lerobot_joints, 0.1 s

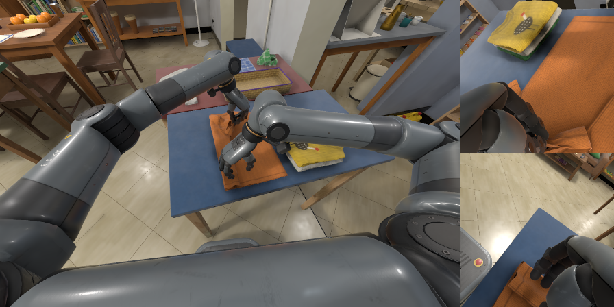R joints 51 67 -53 140 94 -70 -18, 358 -63 59, -5 -17 -98, -15 98 -16, 41, tips 16 18 123, 26 76 125, 6 75 125, -15 76 121. L joints 76 21 -60 68 93 -78 -46, 597 -74 55, 4 21 -98, 23 95 21, 0, tips 17 -46 121, 24 -54 124, 6 -57 124, -13 -51 121. Torso joints 535. Camera 122 -7 499, 57 -6 -82, -10 -99 0
{"right_j1.pos": 50.9, "right_j2.pos": 67.0, "right_j3.pos": -52.6, "right_j4.pos": 140.1, "right_j5.pos": 93.7, "right_j6.pos": -69.6, "right_j7.pos": -18.3, "right_grip.pos": 43, "right_thumb_x.pos": 16.3, "right_thumb_y.pos": 18.1, "right_thumb_z.pos": 123.3, "right_index_x.pos": 26.2, "right_index_y.pos": 75.7, "right_index_z.pos": 124.7, "right_middle_x.pos": 5.6, "right_middle_y.pos": 75.5, "right_middle_z.pos": 124.6, "right_ring_x.pos": -15.2, "right_ring_y.pos": 75.9, "right_ring_z.pos": 121.1, "left_j1.pos": 76.4, "left_j2.pos": 20.8, "left_j3.pos": -60.3, "left_j4.pos": 68.0, "left_j5.pos": 92.5, "left_j6.pos": -78.4, "left_j7.pos": -45.9, "left_grip.pos": 0, "left_thumb_x.pos": 16.8, "left_thumb_y.pos": -45.6, "left_thumb_z.pos": 120.9, "left_index_x.pos": 24.1, "left_index_y.pos": -53.8, "left_index_z.pos": 123.8, "left_middle_x.pos": 5.6, "left_middle_y.pos": -56.6, "left_middle_z.pos": 123.9, "left_ring_x.pos": -12.9, "left_ring_y.pos": -51.0, "left_ring_z.pos": 121.1, "t1.pos": 534.9}

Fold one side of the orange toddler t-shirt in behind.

{"right_j1.pos": 50.9, "right_j2.pos": 67.0, "right_j3.pos": -52.6, "right_j4.pos": 140.1, "right_j5.pos": 93.7, "right_j6.pos": -69.6, "right_j7.pos": -18.3, "right_grip.pos": 43, "right_thumb_x.pos": 16.5, "right_thumb_y.pos": 18.4, "right_thumb_z.pos": 123.4, "right_index_x.pos": 26.1, "right_index_y.pos": 75.8, "right_index_z.pos": 124.7, "right_middle_x.pos": 5.6, "right_middle_y.pos": 75.5, "right_middle_z.pos": 124.6, "right_ring_x.pos": -15.0, "right_ring_y.pos": 75.3, "right_ring_z.pos": 121.1, "left_j1.pos": 79.2, "left_j2.pos": 17.0, "left_j3.pos": -63.0, "left_j4.pos": 64.5, "left_j5.pos": 90.5, "left_j6.pos": -80.7, "left_j7.pos": -46.4, "left_grip.pos": 0, "left_thumb_x.pos": 19.2, "left_thumb_y.pos": -56.2, "left_thumb_z.pos": 116.6, "left_index_x.pos": 23.2, "left_index_y.pos": -45.3, "left_index_z.pos": 120.2, "left_middle_x.pos": 5.6, "left_middle_y.pos": -51.5, "left_middle_z.pos": 121.7, "left_ring_x.pos": -13.0, "left_ring_y.pos": -50.9, "left_ring_z.pos": 121.2, "t1.pos": 534.9}
